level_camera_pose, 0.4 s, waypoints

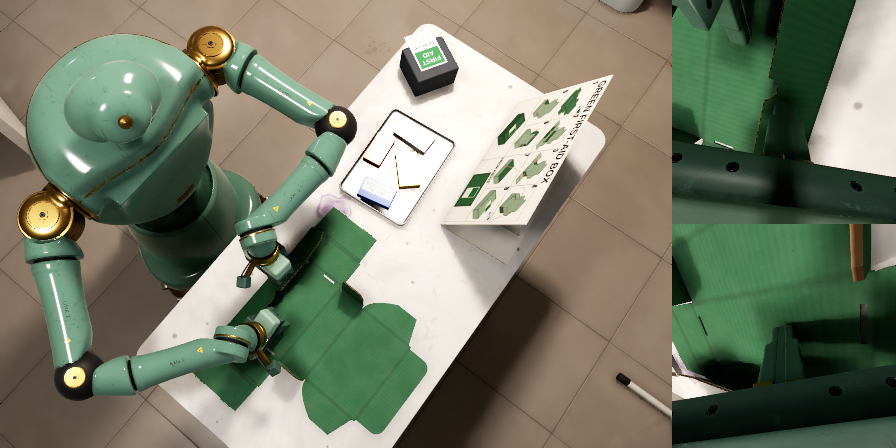R -137 1337 170, 42 86 29, -53 50 -68, 0. L -154 1304 269, 11 95 -31, -75 28 60, 0. Base. Camera 2093, -1 95 30, 100 1 0
R466834292542586529447550432000 L461826317511595469425528560000 B500500500

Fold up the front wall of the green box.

R466837292541586529446549432000 L462830317510595470425527560000
